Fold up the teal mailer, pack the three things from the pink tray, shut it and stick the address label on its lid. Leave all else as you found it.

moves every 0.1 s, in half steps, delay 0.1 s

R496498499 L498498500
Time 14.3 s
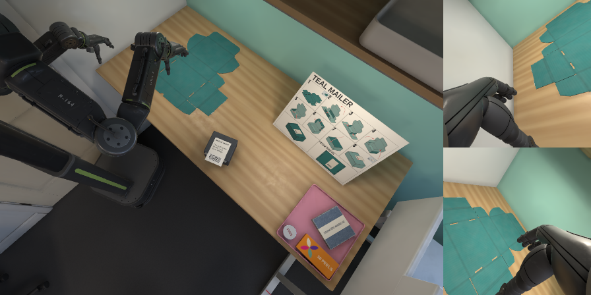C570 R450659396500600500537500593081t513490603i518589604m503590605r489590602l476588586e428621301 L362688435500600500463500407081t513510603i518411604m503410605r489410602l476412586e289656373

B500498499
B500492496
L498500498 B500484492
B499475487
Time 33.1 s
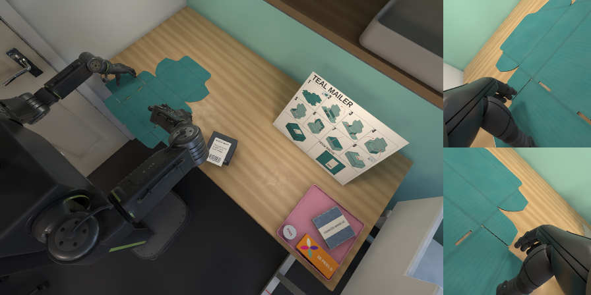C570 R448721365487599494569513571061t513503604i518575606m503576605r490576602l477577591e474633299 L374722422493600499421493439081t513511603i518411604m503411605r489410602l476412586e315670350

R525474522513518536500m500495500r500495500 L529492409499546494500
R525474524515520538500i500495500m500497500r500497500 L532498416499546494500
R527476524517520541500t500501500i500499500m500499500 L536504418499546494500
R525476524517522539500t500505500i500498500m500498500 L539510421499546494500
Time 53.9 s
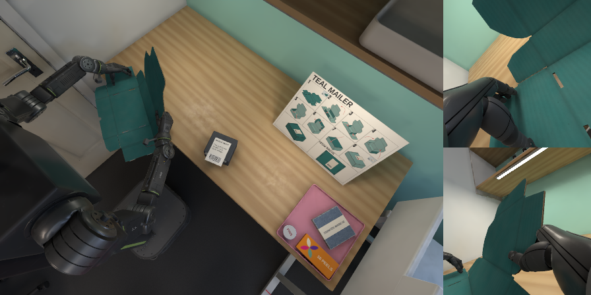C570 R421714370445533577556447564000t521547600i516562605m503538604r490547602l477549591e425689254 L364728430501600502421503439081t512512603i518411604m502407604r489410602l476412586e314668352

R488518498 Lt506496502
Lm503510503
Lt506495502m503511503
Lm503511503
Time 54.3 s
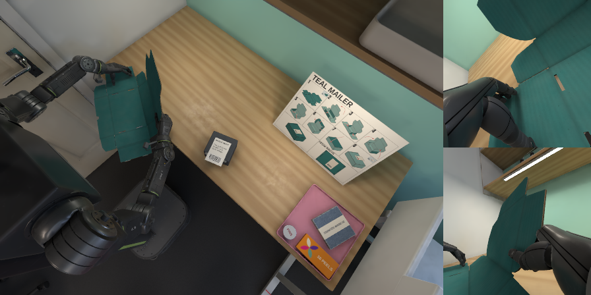C570 R420717369446535576552443563000t523550599i516563605m503539605r490547602l477549591e424689254 L364728431501600502421502439081t513512603i518411604m502408604r489410602l476412586e314668352

Lm503512503
R495502505498500502500 L501512496t505495502
R501498508493502507500 L502506498493498505500m503513503
R510492514486504512500 L504502499491498507500t504495502m503513502
R520486519481504518500 L504500499491496509500m503513502
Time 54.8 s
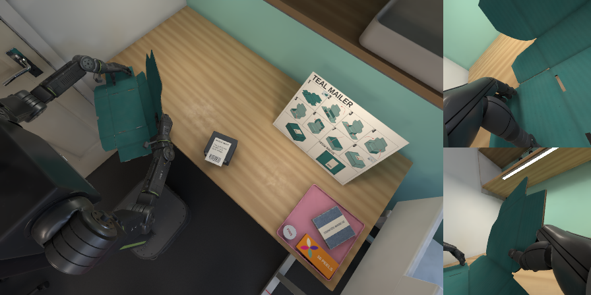C570 R420717369445535576554446564000t523550599i516562605m503539605r490547602l477549591e425689254 L364728431501600502421502438081t516509604i518411604m503409605r489410602l476412586e314668352

R531484525477506523500 L505500497490496511500t499498500
R540484532474506527500 L505500495490492511500t496503499
R547484537474508531500 L505502491493492509500
R551484539473510533500t493508496i501491498m501495497r500499500l500499500 L504504488493490507500t497504499m502504501
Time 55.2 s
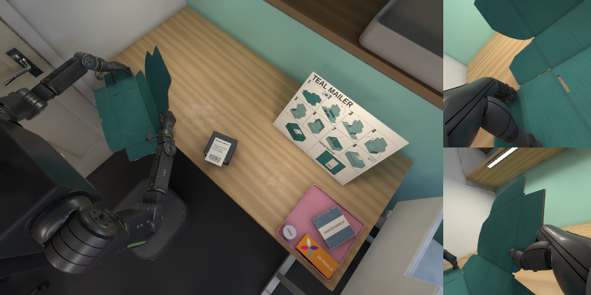C570 R425714374443537573563462568000t523549600i517561605m503539605r490547602l477549591e432689255 L365727431497600498423496436081t515508604i518411604m504416606r489410602l476412586e315667354

R551486539473510533500 L504506486495490505500m501502500
R549488541473512533500 L504506486495490503500m501500500
R547490541475512533500t492511495i500496499l500499500 L504506486496490501500m501499500
R547492543475512535500 L504506488496490501500m501498501
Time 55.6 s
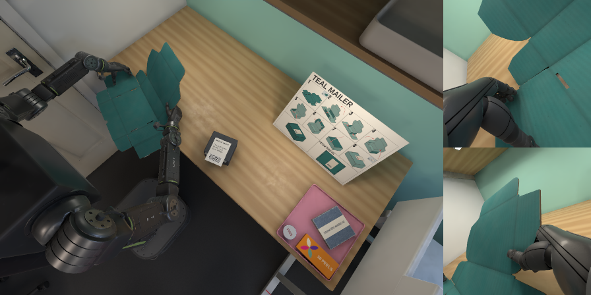C570 R433713381440537571572485568000t524548601i518557605m504538604r490546602l477548591e446685261 L365727430495600496427494432081t513510603i518411604m504416606r489410602l476412586e315668353

R545494543477512535500 L504506488498490502500m500498501
R542494544477514535500t492511494m499497499 L506506489498490502500m500497501
R542496546477514535500 L506506489498490502500m500497500
R540496548477514537500t492513493m500498500 L505506491498490502500m500497500
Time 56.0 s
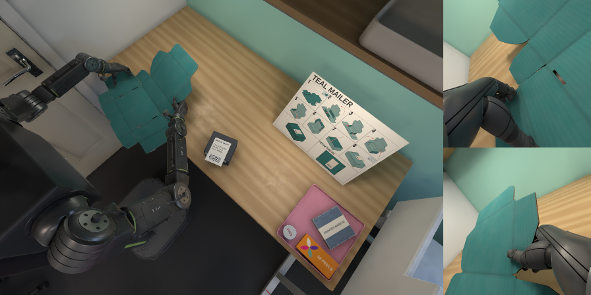C570 R440712388437533570577509564000t524548601i517558605m504537603r490546602l477548591e456678269 L366727429495600496431494428081t513510603i518411604m504413606r489410602l476412586e314668352

R536496545479514533500 L503506490498492502500
R531496539484512530500 L503506490498492502500m500499500
R521496525489510519500
R512496514
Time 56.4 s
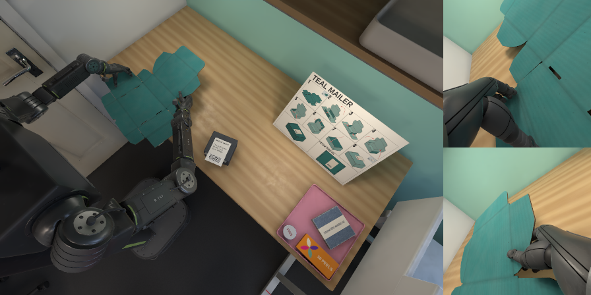C570 R446711396436529571577531556000t523548601i517558605m504538604r490546602l477548591e461670280 L367727428496600495434494425081t513510603i518411604m504409605r489410602l476412586e314669351

R506496503497504504500 L501504494
Lm500503501
hold
Rt493514492i500497499
R506504501502502498500 Lm500504502
